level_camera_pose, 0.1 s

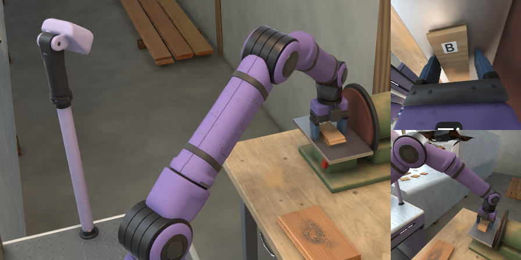R 315 1024 1615, 0 100 0, 96 0 28, 72. Camera 1162, -4 52 85, 100 7 0
R579756654500600500596500528072

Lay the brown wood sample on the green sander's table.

R579755654500600500596500528072
